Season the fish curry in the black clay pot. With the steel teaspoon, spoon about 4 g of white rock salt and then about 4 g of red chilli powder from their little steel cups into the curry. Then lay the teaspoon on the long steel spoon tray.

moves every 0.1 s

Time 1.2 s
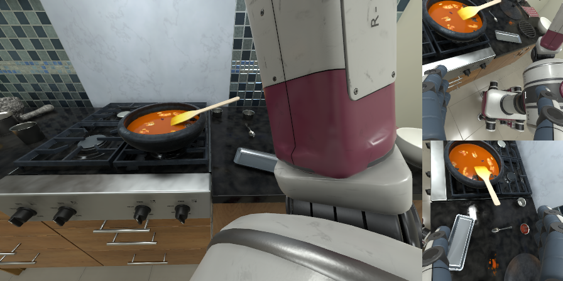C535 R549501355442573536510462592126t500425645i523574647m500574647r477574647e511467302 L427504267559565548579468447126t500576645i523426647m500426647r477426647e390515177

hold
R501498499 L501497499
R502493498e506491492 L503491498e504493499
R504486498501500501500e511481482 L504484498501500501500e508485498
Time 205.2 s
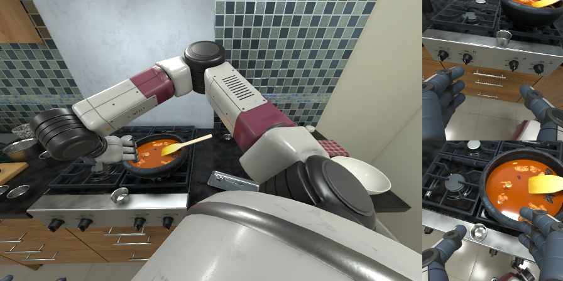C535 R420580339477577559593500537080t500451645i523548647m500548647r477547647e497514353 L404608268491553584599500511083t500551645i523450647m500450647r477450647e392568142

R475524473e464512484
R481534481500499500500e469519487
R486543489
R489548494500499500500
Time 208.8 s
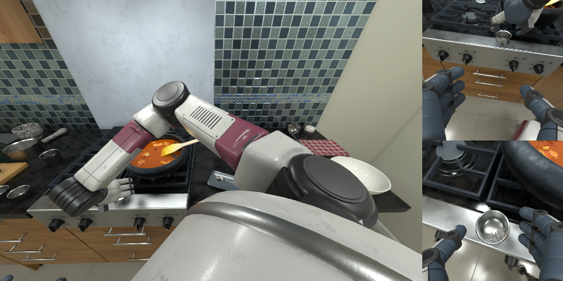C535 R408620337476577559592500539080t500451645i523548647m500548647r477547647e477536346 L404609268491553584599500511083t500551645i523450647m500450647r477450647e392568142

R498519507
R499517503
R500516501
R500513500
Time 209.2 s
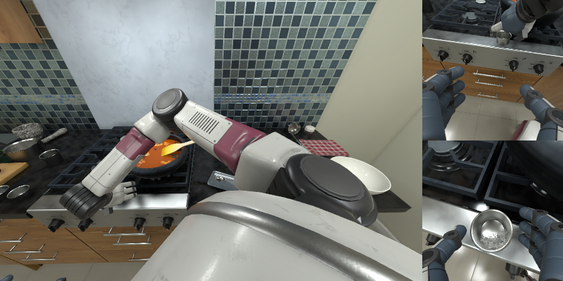C535 R407627339476577559592500539080t500451645i523548647m500548647r477547647e476541345 L404609268491553584599500511083t500551645i523450647m500450647r477450647e392568142

R500510500
R500506500
R500503500
hold
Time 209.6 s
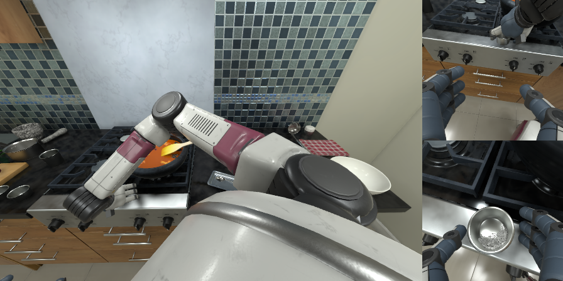C535 R407630338475577559592500539080t500451645i523548647m500548647r477547647e475542345 L404609268491553584599500511083t500551645i523450647m500450647r477450647e392568142

hold
hold
hold
Rt500508500i500492500m500493500r500491500
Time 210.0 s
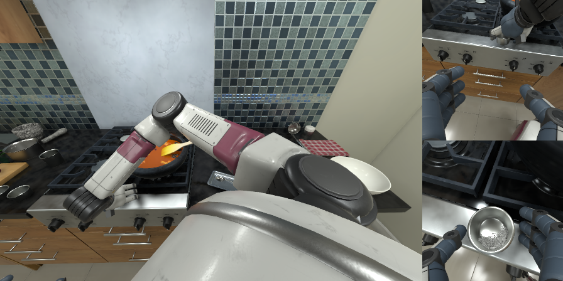C535 R407630338475577559592500539080t500451645i523548647m500548647r477547647e475542345 L404609268491553584599500511083t500551645i523450647m500450647r477450647e392568142

Rt500512500i500488500m500489500r500488500
Ri500488500m500489500r500488500
Rt500508500i500495500m500490500r500495500
Rt500504500i500495500m500495500r500496500
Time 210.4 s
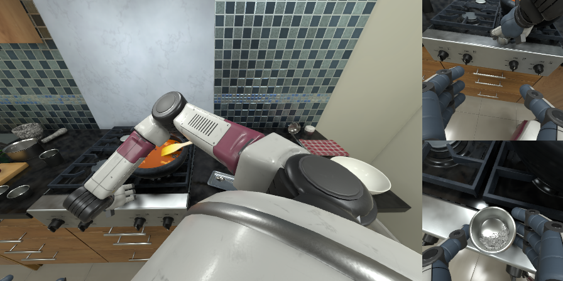C535 R407630338475577559592500539058t500461645i523536647m500536647r477536647e475542345 L404609268491553584599500511083t500551645i523450647m500450647r477450647e392568142

Rt500500499i500499500m500499500r500499500
Rt500509498i500495499m500496499r500495499
Rt500518496i500492498m500491498r500491498
Rt500522495i500489498m500487497r500489498
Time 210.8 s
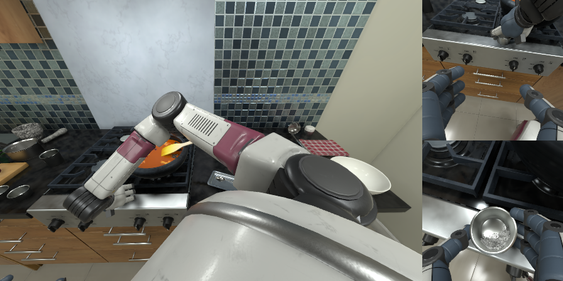C535 R407630338475577559592500539055t500464644i523534646m500537647r477530646e475542345 L404609268491553584599500511083t500551645i523450647m500450647r477450647e392568142

Rt500518496i500491498r500494499
Rt500516497i500489499m500486498r500494500
Rt500513498i500491499m500489499r500496500
Rt500511498i500492499m500491499r500497500
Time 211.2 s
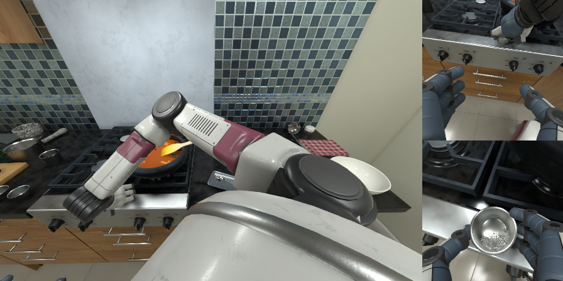C535 R407630338475577559592500539055t500464644i523533646m500536647r477530646e475542345 L404609268491553584599500511083t500551645i523450647m500450647r477450647e392568142

Rt500510499i500494499r500498500
Rt500508499m500492499r500499500
Ri500495499m500491499
Rt500508499m500492499r500499500
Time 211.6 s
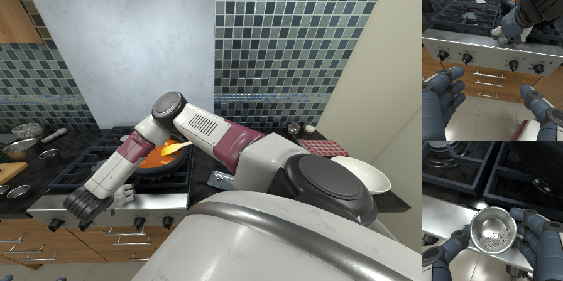C535 R407630338475577559592500539055t500464645i523533646m500536647r477530646e475542345 L404609268491553584599500511083t500551645i523450647m500450647r477450647e392568142

hold
hold
Rt500508499
hold
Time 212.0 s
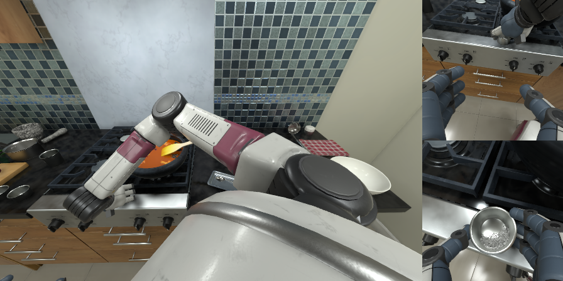C535 R407630338475577559592500539055t500463645i523533646m500536647r477530646e475542345 L404609268491553584599500511083t500551645i523450647m500450647r477450647e392568142

hold
R500498499
R500495499e501500501
R500489498e502495502
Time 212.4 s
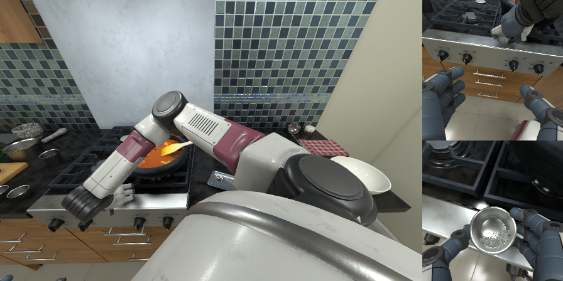C535 R407628338475577559592500539055t500463645i523533646m500536647r477530646e475542345 L404608268491553584599500511083t500551645i523450647m500450647r477450647e392568142

R500482497e503490502
R500477496
R501476495
R500479496
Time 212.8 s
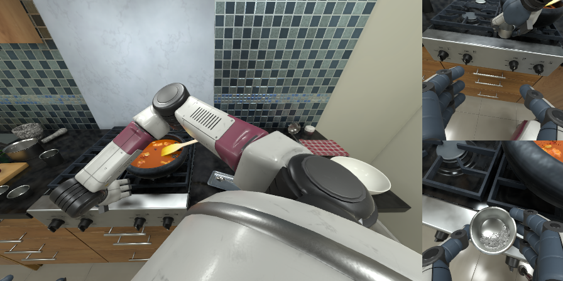C535 R407619336475577559592500539055t500463645i523533646m500536647r477530646e477537346 L404609268491553584599500511083t500551645i523450647m500450647r477450647e392568142

R500486498
R500492499
hold
hold
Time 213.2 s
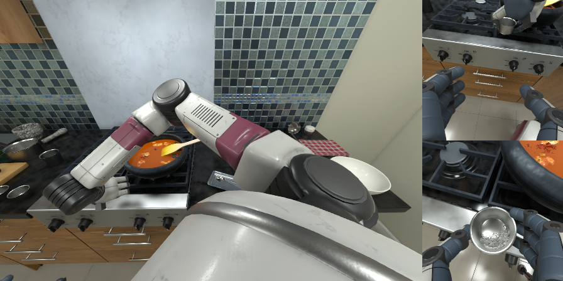C535 R407616336475577559592500539055t500463645i523533646m500536647r477530646e477534346 L404609268491553584599500511083t500551645i523450647m500450647r477450647e392568142

hold
hold
hold
hold
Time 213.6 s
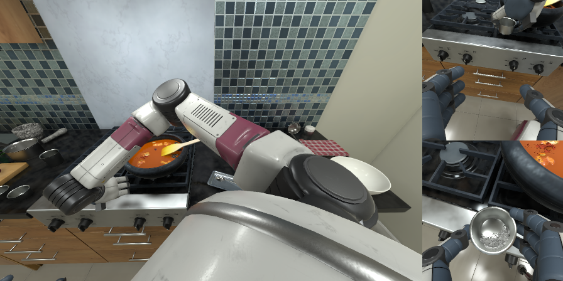C535 R407616336475577559592500539055t500463645i523533646m500536647r477530646e477534346 L404609268491553584599500511083t500551645i523450647m500450647r477450647e392568142

hold
hold
hold
hold
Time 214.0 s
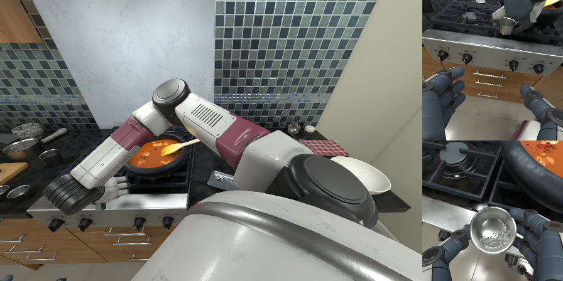C535 R407616336475577559592500539055t500463645i523533646m500536647r477530646e477535346 L404609268491553584599500511083t500551645i523450647m500450647r477450647e392568142

hold
hold
hold
hold
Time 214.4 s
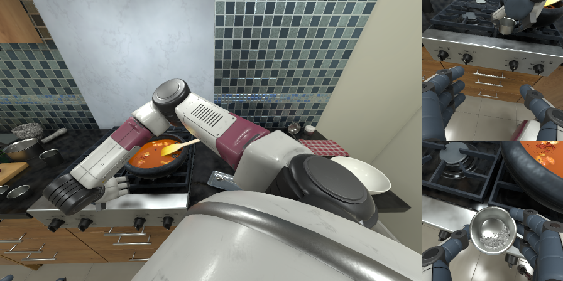C535 R407616336475577559592500539055t500463645i523533646m500536647r477530646e477535346 L404609268491553584599500511083t500551645i523450647m500450647r477450647e392568142

hold
hold
hold
hold
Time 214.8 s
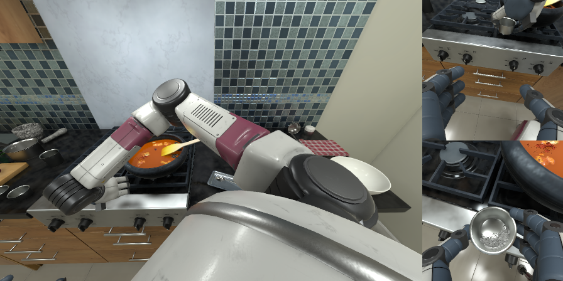C535 R407616336475577559592500539055t500463645i523533646m500536647r477530646e477535346 L404609268491553584599500511083t500551645i523450647m500450647r477450647e392568142

hold
hold
hold
hold
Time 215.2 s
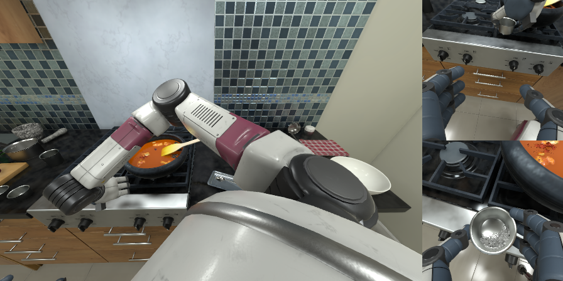C535 R407616336475577559592500539055t500463645i523533646m500536647r477530646e477535346 L404609268491553584599500511083t500551645i523450647m500450647r477450647e392568142

hold
hold
hold
hold
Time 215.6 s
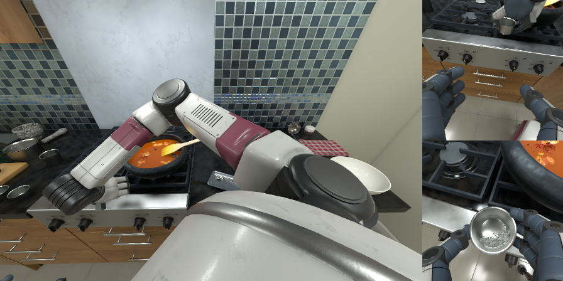C535 R407616336475577559592500539055t500463645i523533646m500536647r477530646e477535346 L404609268491553584599500511083t500551645i523450647m500450647r477450647e392568142

hold
hold
hold
hold
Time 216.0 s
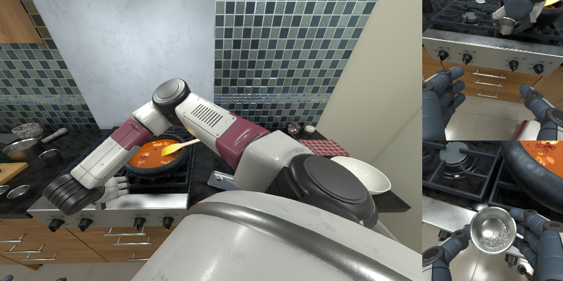C535 R407616336475577559592500539055t500463645i523533646m500536647r477530646e477535346 L404609268491553584599500511083t500551645i523450647m500450647r477450647e392568142

hold
hold
hold
hold
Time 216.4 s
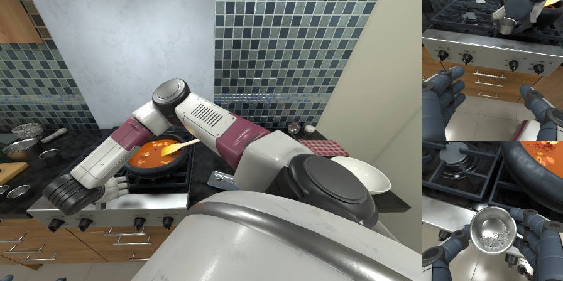C535 R407616336475577559592500539055t500463645i523533646m500536647r477530646e477535346 L404609268491553584599500511083t500551645i523450647m500450647r477450647e392568142

hold
hold
hold
hold
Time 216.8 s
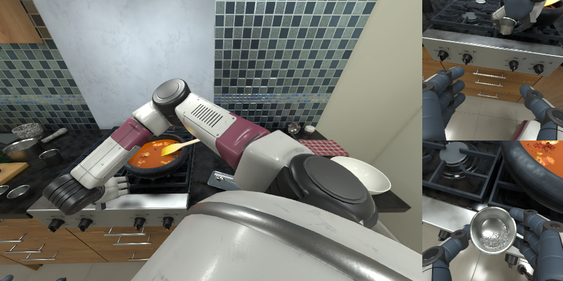C535 R407616336475577559592500539055t500463645i523533646m500536647r477530646e477535346 L404609268491553584599500511083t500551645i523450647m500450647r477450647e392568142

hold
hold
hold
hold
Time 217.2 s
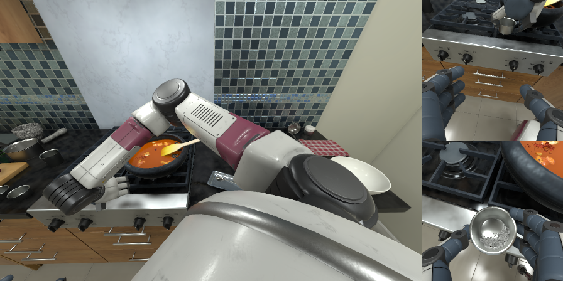C535 R407616336475577559592500539055t500463645i523533646m500536647r477530646e477535346 L404609268491553584599500511083t500551645i523450647m500450647r477450647e392568142

hold
hold
hold
hold
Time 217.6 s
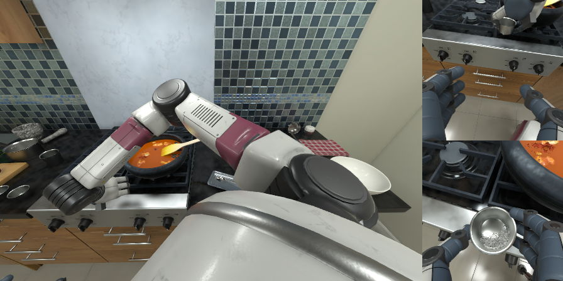C535 R407616336475577559592500539055t500463645i523533646m500536647r477530646e477535346 L404609268491553584599500511083t500551645i523450647m500450647r477450647e392568142

hold
hold
hold
hold
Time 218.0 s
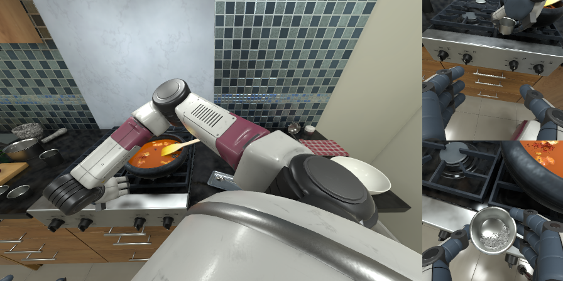C535 R407616336475577559592500539055t500463645i523533646m500536647r477530646e477535346 L404609268491553584599500511083t500551645i523450647m500450647r477450647e392568142

hold
hold
hold
hold
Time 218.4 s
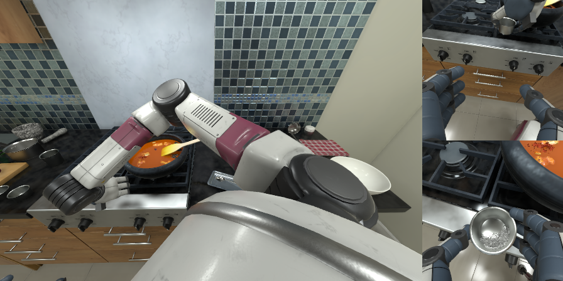C535 R407616336475577559592500539055t500463645i523533646m500536647r477530646e477535346 L404609268491553584599500511083t500551645i523450647m500450647r477450647e392568142

R502494499
R505485499500499500500
R509472498500498500500
R514461498500498500500
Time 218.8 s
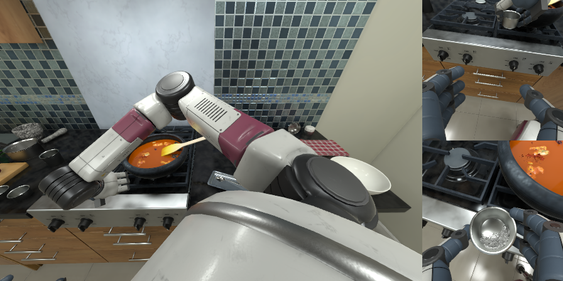C535 R410607335474577558591500540055t500463645i523533646m500536647r477530646e480530347 L404609268491553584599500511083t500551645i523450647m500450647r477450647e392568142

R517453499500498500500
R519452502500498500500i500496500r500498499e526473510
R520458510500497499500e531479513
R520467519500497499500
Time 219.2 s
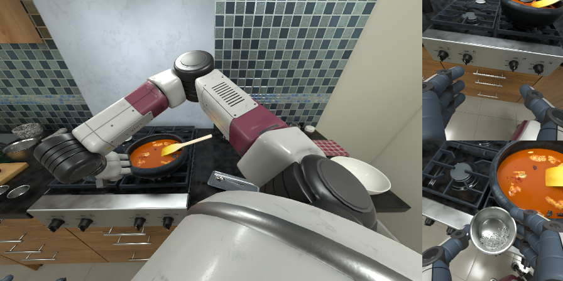C535 R418589338472577557590500544055t500463645i523534647m500536647r477530646e491519352 L404609268491553584599500511083t500551645i523450647m500450647r477450647e392568142

R521477530500497500500
R522485538500496500500
R523493546500496500500
R523498551500497499500
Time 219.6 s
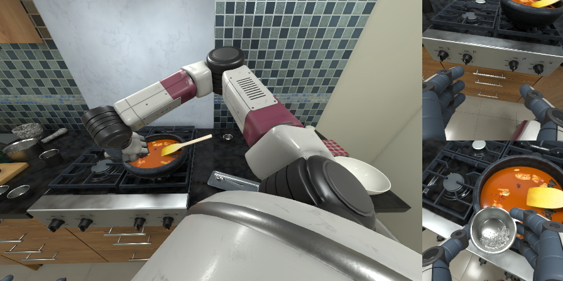C535 R428583355469577555587500549055t500463645i523534647m500536647r477530646e510517360 L404609268491553584599500511083t500551645i523450647m500450647r477450647e392568142

R522499553500496500500
R522500553500496500500e550515512
R523500553501496500500
R523500553501496500500
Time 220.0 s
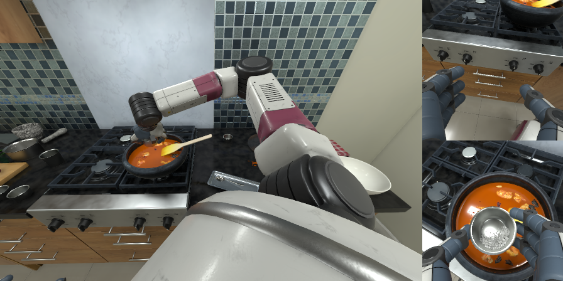C535 R437583378465577553584500555055t500463645i523534647m500536647r477530646e531522365 L404608268491553584599500511083t500551645i523450647m500450647r477450647e392568142

R523499553501496500500
R523500553500496500500
R523499553500496500500
R523500553500496500500
